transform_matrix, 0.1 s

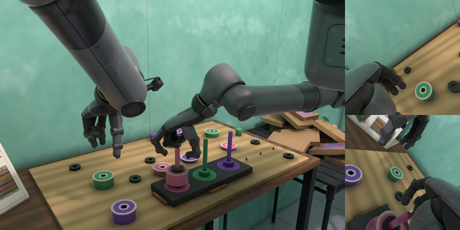R 434 97 116, 0 0 -100, 90 43 0, 28, tips 17 17 108, 27 78 108, 6 44 77, -13 40 66. L 511 249 163, 0 0 -100, -100 0 0, 67, tips 17 -5 124, 27 -88 125, 6 -89 125, -13 -40 66. Camera -78 561 447, 72 -63 -31, -66 -75 0
right matrix: -0.429 0.903 0.002 0.434 0.903 0.429 -0.003 0.097 -0.004 0.001 -1.000 0.116; gripper: 0.028; thumb: 0.017 0.017 0.108; index: 0.027 0.078 0.108; middle: 0.006 0.044 0.077; ring: -0.013 0.040 0.066
left matrix: 0.005 -1.000 0.002 0.511 -1.000 -0.005 0.001 0.249 -0.001 -0.002 -1.000 0.163; gripper: 0.067; thumb: 0.017 -0.005 0.124; index: 0.027 -0.088 0.125; middle: 0.006 -0.089 0.125; ring: -0.013 -0.040 0.066

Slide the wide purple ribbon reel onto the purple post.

right matrix: -0.405 0.914 0.000 0.436 0.914 0.405 -0.012 0.078 -0.011 -0.005 -1.000 0.159; gripper: 0.026; thumb: 0.017 0.016 0.108; index: 0.027 0.075 0.109; middle: 0.006 0.044 0.075
left matrix: 0.004 -1.000 0.003 0.470 -1.000 -0.004 0.000 0.257 0.000 -0.003 -1.000 0.122; thumb: 0.016 -0.004 0.124; index: 0.028 -0.089 0.125
